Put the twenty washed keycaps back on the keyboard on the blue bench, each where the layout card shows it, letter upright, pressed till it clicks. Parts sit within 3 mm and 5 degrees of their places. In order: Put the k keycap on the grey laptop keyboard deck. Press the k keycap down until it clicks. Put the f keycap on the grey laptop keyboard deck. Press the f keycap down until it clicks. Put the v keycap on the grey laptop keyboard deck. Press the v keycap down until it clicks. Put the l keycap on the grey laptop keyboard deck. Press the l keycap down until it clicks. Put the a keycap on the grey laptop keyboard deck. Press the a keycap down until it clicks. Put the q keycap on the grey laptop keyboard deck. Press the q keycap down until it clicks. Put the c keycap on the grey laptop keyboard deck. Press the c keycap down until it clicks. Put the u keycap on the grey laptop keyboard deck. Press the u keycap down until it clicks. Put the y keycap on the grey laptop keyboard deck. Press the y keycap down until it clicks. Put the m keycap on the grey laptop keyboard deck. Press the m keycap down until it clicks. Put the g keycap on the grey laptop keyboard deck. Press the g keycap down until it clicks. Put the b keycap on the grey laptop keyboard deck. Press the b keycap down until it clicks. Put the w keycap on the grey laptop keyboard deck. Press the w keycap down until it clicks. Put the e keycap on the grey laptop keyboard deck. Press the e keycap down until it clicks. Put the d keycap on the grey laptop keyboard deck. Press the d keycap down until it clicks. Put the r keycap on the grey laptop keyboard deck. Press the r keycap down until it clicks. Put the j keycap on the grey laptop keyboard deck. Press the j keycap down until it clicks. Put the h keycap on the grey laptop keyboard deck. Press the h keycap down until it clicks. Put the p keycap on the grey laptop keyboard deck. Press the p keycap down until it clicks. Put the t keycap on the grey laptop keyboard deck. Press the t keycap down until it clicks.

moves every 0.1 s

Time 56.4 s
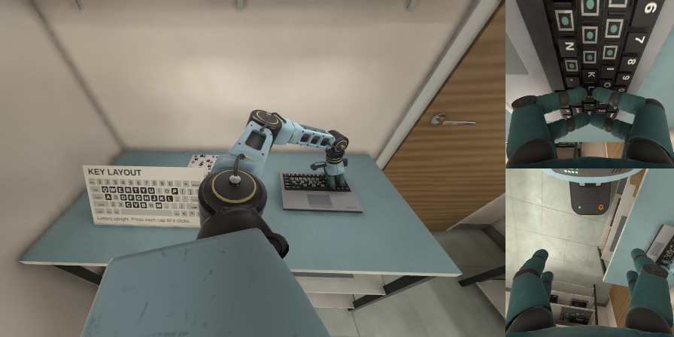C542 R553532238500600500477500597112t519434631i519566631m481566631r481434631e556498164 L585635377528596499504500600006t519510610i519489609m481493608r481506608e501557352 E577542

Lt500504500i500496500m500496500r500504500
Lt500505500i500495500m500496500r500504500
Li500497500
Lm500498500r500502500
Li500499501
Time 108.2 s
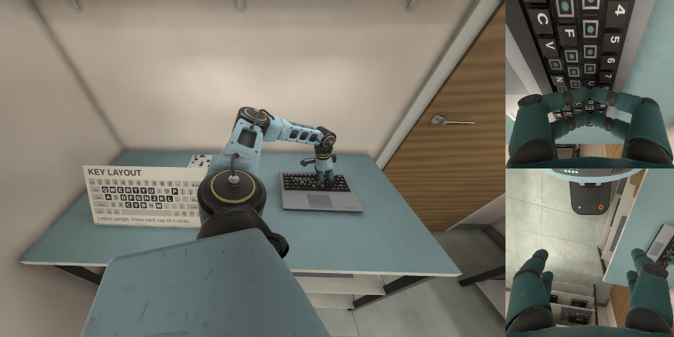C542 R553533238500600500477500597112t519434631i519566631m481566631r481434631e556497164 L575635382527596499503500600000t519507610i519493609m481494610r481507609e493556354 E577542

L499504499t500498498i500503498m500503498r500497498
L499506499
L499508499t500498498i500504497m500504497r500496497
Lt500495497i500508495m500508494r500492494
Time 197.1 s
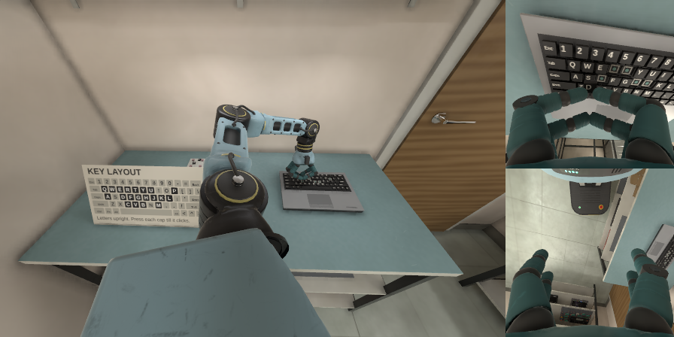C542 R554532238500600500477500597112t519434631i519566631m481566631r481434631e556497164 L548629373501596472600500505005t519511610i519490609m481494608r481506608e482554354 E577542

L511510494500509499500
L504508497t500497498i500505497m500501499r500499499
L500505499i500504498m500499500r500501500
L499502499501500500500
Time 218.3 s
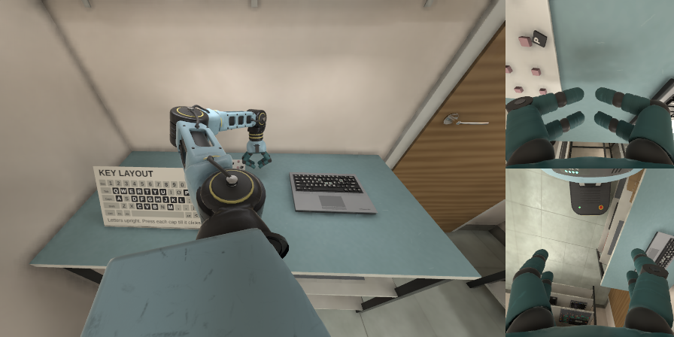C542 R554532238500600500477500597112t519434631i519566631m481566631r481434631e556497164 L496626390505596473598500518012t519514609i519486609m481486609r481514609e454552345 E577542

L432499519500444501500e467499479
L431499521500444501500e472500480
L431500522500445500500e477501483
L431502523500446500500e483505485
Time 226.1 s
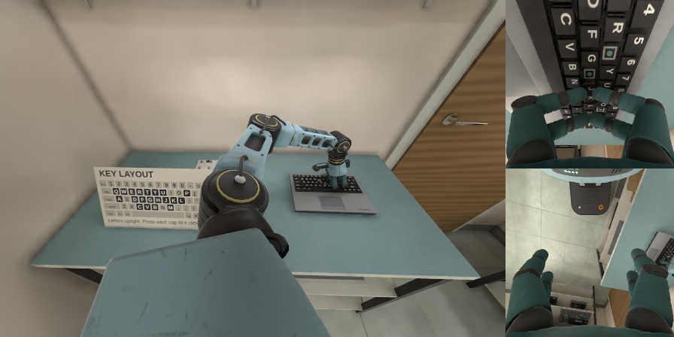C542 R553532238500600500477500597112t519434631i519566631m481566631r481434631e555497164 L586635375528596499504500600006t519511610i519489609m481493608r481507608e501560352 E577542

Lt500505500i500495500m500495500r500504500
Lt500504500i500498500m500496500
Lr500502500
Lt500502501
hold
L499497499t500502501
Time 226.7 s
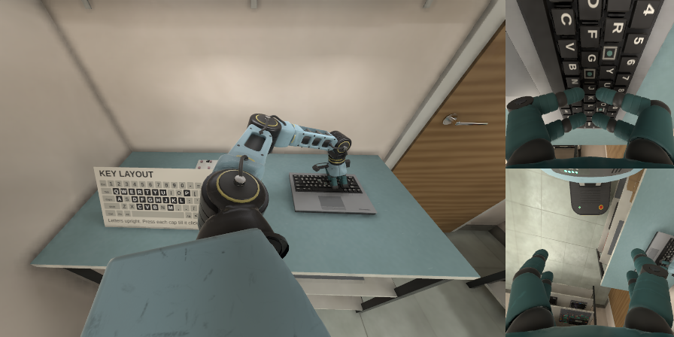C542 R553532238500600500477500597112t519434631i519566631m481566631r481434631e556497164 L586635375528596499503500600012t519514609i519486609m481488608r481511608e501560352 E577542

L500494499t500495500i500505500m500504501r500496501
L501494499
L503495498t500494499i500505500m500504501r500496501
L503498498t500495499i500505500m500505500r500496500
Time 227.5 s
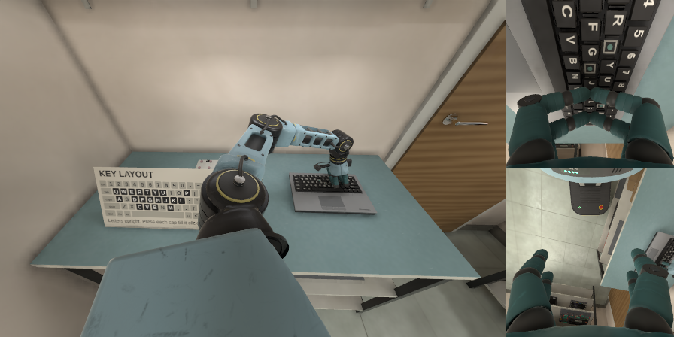C542 R553532238500600500477500597112t519434631i519566631m481566631r481434631e555497164 L587634375528596499504500600000t519507609i519493609m481493610r481506610e502560352 E577542

L499504499t500497498i500504497m500505496r500494496
L499506499t500499500i500502499m500503498r500497498
L499508499m500503498
L499507499t500498499i500503498m500505497r500495497
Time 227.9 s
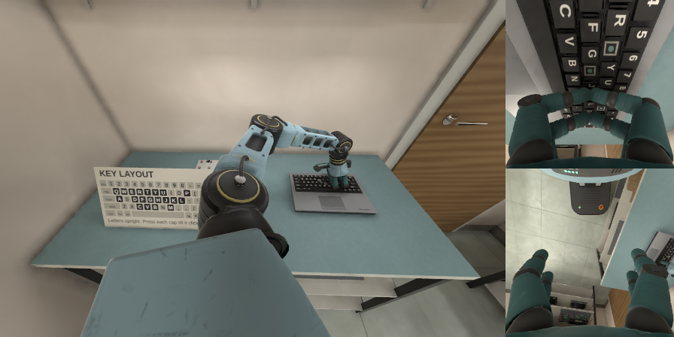C542 R553532238500600500477500597112t519434631i519566631m481566631r481434631e556497165 L587635375528596499504500600000t519506608i519494608m481494609r481506609e503560352 E577542

Lt500495497i500507495m500509493r500491493
Lt500493496i500511493m500512490r500488490
hold
Li500510494
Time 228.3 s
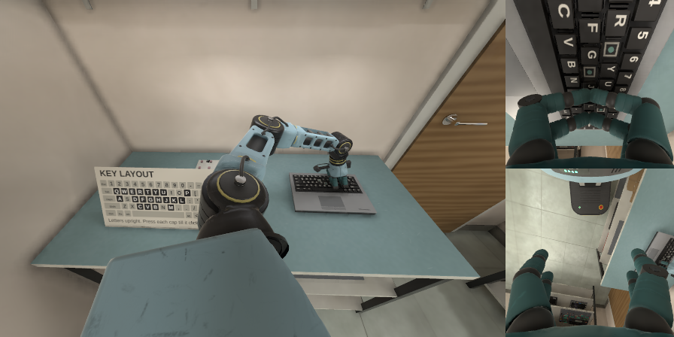C542 R554532239500600500477500597112t519434631i519566631m481566631r481434631e556497165 L587636376527596499503500600000t519505606i519495606m481494609r481505609e503561352 E577542

L499503498
L499495499
L498486499t500495497i500509494m500511491r500489491
L494479500t500498498i500505496m500507494r500493494
L487475502t500504500i500497499m500498498r500502498
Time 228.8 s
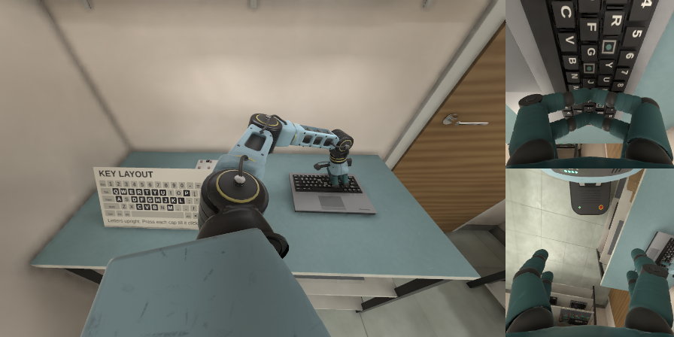C542 R553532238500600499477500597112t519434631i519566631m481566631r481434631e555497164 L586633375527596499503500600000t519506607i519495607m481494609r481505609e501559352 E577542

L473479506t500508501i500492501m500492500r500508500
L459485512500501500500t500507502i500492502r500509501
L444492517m500494501r500507501
L434497521499502500500t500502501
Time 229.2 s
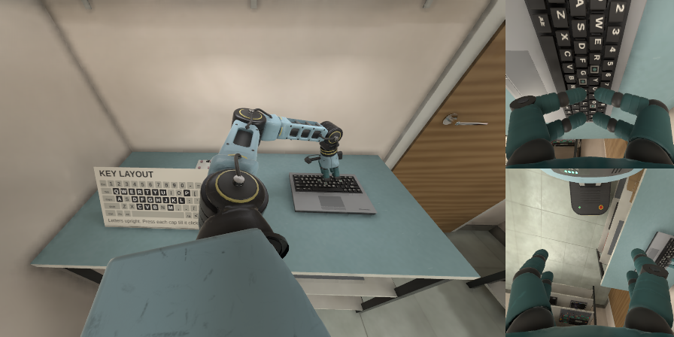C542 R553532238500600500477500597112t519434631i519566631m481566631r481434631e555497164 L574627379528596500504499600009t519513609i519488609m481487609r481513609e489556354 E577542

L428499522
L426499523i500499500e448489494
L426499522500502501500e451491491
L426499523e455492488
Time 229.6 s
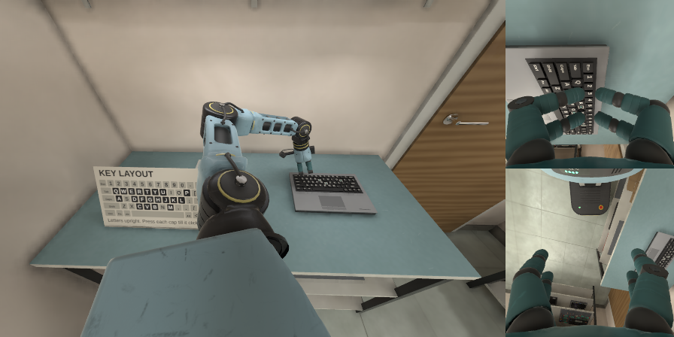C542 R554532238500600500477500597112t519434631i519566631m481566631r481434631e556497164 L549626387528596499506499600011t519514609i519486609m481486609r481514609e470551352 E577542

L426499523e459493486
L426500523499502501500e464493485
L426500522e468495485
L426500523e472496485
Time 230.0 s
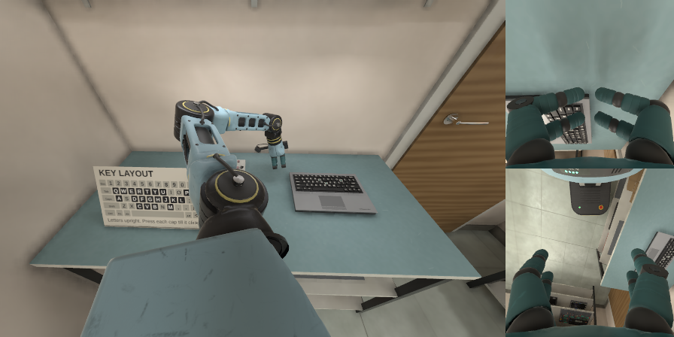C542 R554532238500600500477500597112t519434631i519566631m481566631r481434631e556497164 L524626395528596498508500600012t519514609i519486609m481486609r481514609e456548346 E577542

L426499523500501500500e475500486
L426499523500502500500
L426500522
L428502522
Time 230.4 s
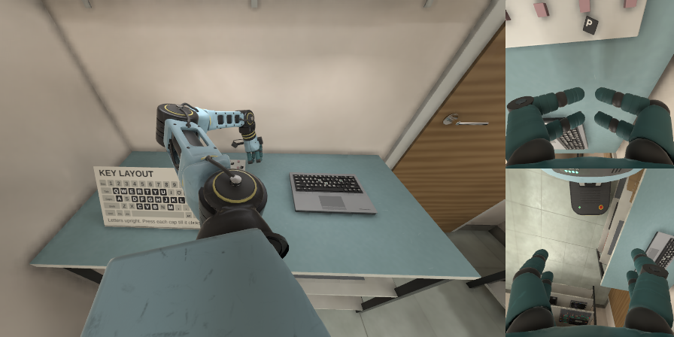C542 R554532238500600500477500597112t519434631i519566631m481566631r481434631e556497164 L498626403528596497510500600012t519514609i519486609m481486609r481514609e448549341 E577542

L434506520501501501500
L444509517
L459511512501501501500
L474511507e505512503
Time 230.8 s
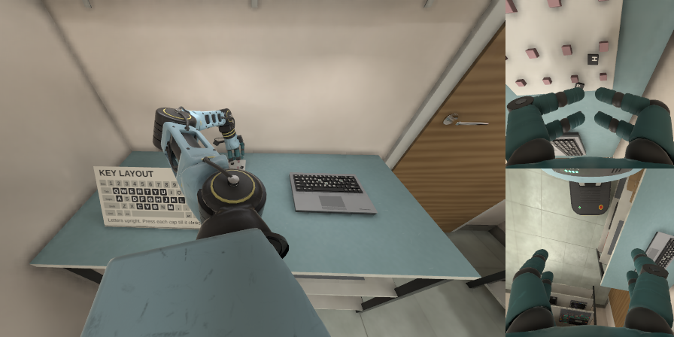C542 R554532238500600500477500597112t519434631i519566631m481566631r481434631e556497164 L477629410528596497511500599012t519514609i519486609m481486609r481514609e447551341 E577542

L487510503
L495508501
hold
L499502499
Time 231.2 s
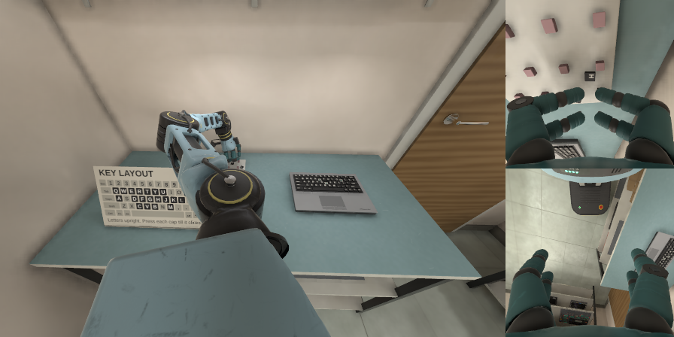C542 R554532238500600500477500597112t519434631i519566631m481566631r481434631e556497164 L474632411527596497511500599012t519514609i519486609m481486609r481514609e448553341 E577542

hold
hold
L500499499
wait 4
L500499498
hold
hold
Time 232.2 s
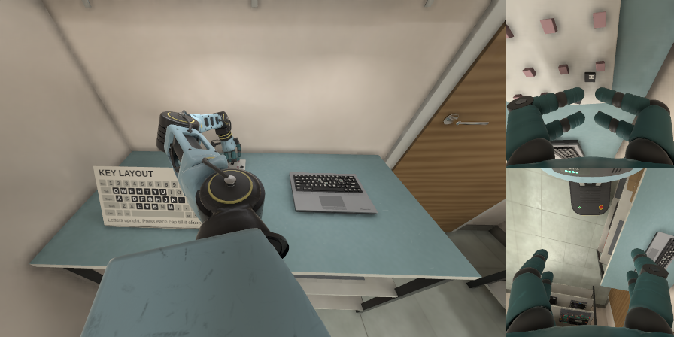C542 R554532238500600500477500597112t519434631i519566631m481566631r481434631e556497164 L474633411527596497511500599012t519514609i519486609m481486609r481514609e448553341 E577542

L500499499
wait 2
L500507499500501500500
L500515499500502500500
L500517499
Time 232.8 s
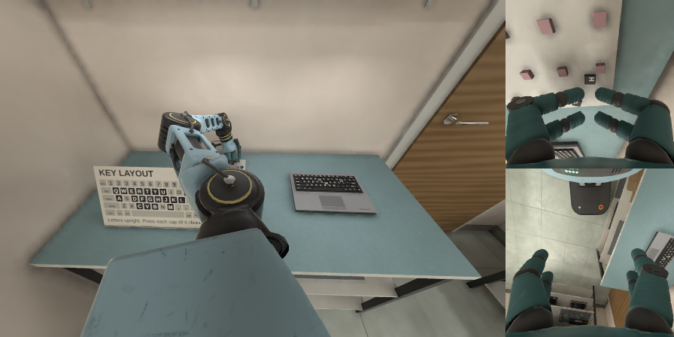C542 R554532238500600500477500597112t519434631i519566631m481566631r481434631e556497164 L474634411527596497512500599012t519514609i519486609m481486609r481514609e449554342 E577542

L500513499
L500507498
Lt500495500i500505500m500505500r500495500
hold
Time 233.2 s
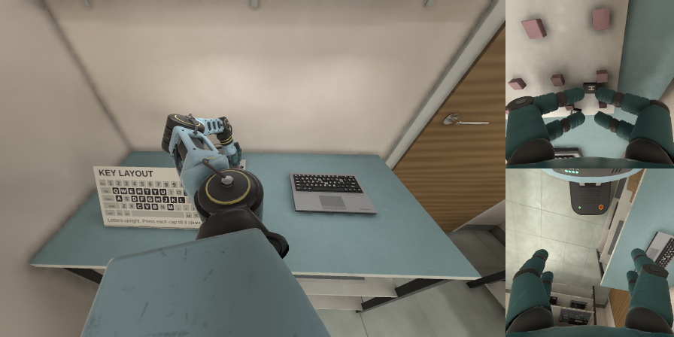C542 R554532238500600500477500597112t519434631i519566631m481566631r481434631e556497164 L474639411527596496513500599010t519513609i519487609m481487609r481513609e450556343 E577542

Lt500495500i500505500m500505500r500495500
Lt500500499i500499500m500505500r500495500
Lt500501499m500505500r500495500
Lt500499499i500501499m500501500r500499500
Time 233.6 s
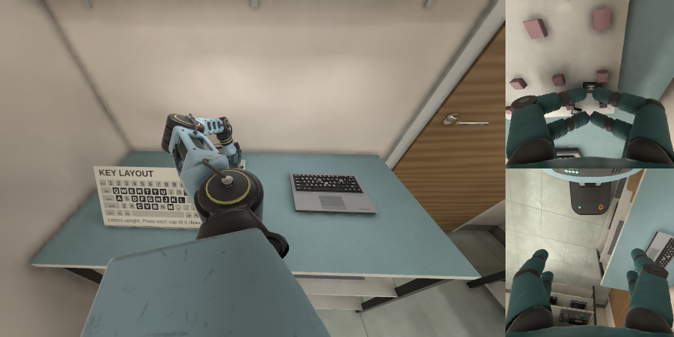C542 R554532238500600500477500597112t519434631i519566631m481566631r481434631e556497164 L474639411527596497513500599006t519511609i519489609m481493609r481507609e450556343 E577542

Lt500497499i500504498m500501498r500499498
Lt500495498i500506497m500503496r500497496
Lm500503497
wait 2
L499495499
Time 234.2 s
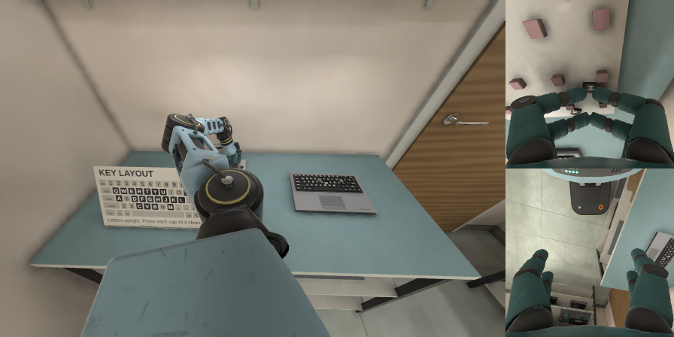C542 R554532238500600500477500597112t519434631i519566631m481566631r481434631e556497164 L474639411527596497513500599006t519510609i519489609m481494607r481506607e450556343 E577542

L500490499
L505484497t500497498r500498499
L513480494t500498498i500504497m500501500r500499500
L527477489500499499500m500500501r500500501
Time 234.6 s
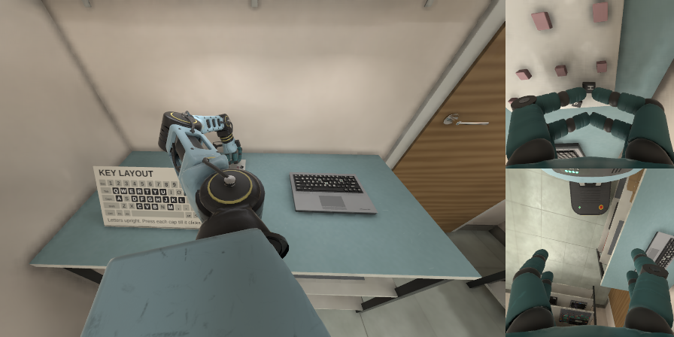C542 R554532238500600500477500597112t519434631i519566631m481566631r481434631e556497164 L476635410527596497513500599006t519510609i519488610m481494607r481507608e449553342 E577542

L542477484t500498499m500501500r500499500e494489496
L559479479500498499500i500505497r500499499
L570483475m500502498r500498498
L576489473499498500500t500497498i500506497
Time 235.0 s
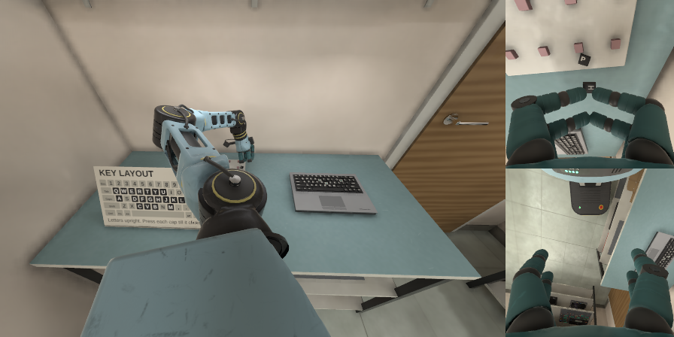C542 R554532238500600500477500597112t519434631i519566631m481566631r481434631e556497164 L491628405527596498511499599005t519510609i519489609m481493608r481507608e447549341 E577542

L578494472t500496497i500506496r500497498e520499513
L578498472499498499500m500502498
L578498472500498499500
L577499472500498499500
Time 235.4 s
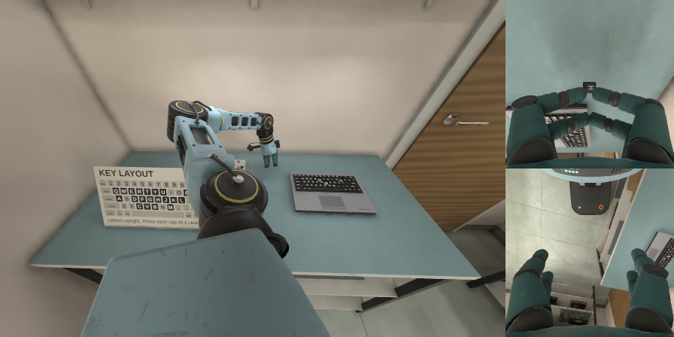C542 R554532238500600500477500597112t519434631i519566631m481566631r481434631e556497164 L522626395527596498509500600005t519510609i519489609m481494607r481506608e455548346 E577542

L577499471500498499500
L577499471
L578499472500498499500
L578499472
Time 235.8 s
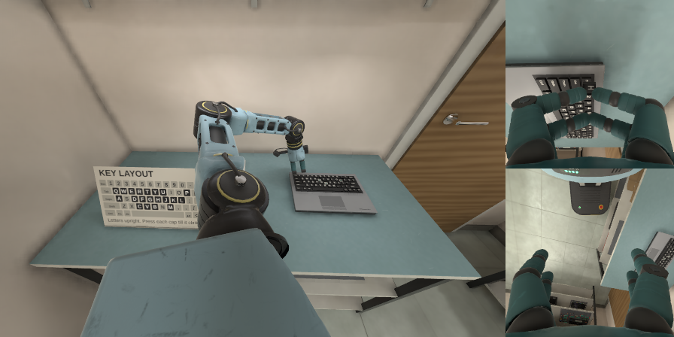C542 R554532238500600500477500597112t519434631i519566631m481566631r481434631e556497164 L546627387527596498507500600005t519510609i519489610m481494607r481506608e470551352 E577542

L576499472500498499500
L569502474501498499500
L559505478
L543508484
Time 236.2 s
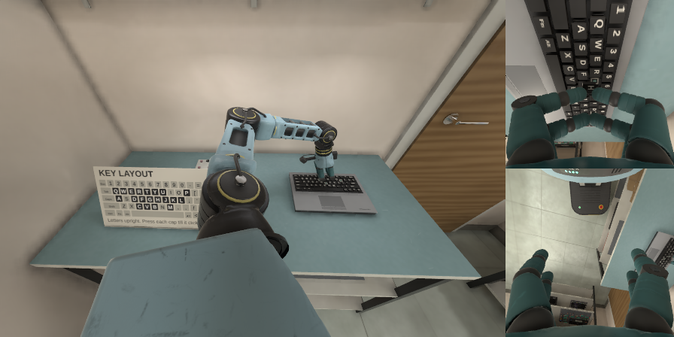C542 R553532238500600500477500597112t519434631i519566631m481566631r481434631e555497164 L574628377527596498504501600005t519510609i519489610m481494607r481506608e489556354 E577542

L527510490e529505498
L512510495
L504508498
Lt500497498i500505497m500501500r500499499
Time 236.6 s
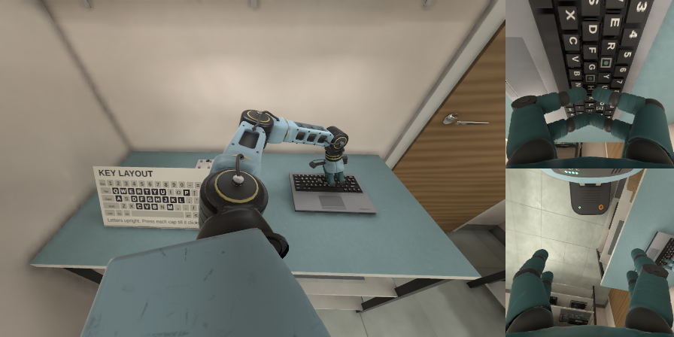C542 R553532238500600500477500597112t519434631i519566631m481566631r481434631e555497164 L582631375527596499504500600005t519510609i519489610m481494607r481506608e496557353 E577542

L499501499500499500500t500498499i500504498m500500501r500501500
hold
L499499499
Li500504497m500500499
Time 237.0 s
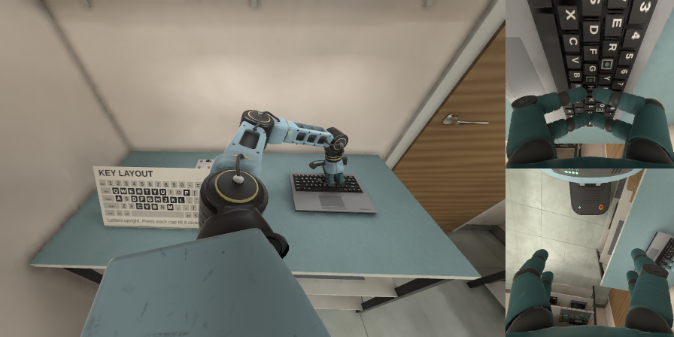C542 R553532238500600500477500597112t519434631i519566631m481566631r481434631e555497164 L582632375527596499503500600005t519510610i519489610m481493608r481507608e496558353 E577542

hold
hold
hold
L500503500t500497498i500505497m500502499r500498499
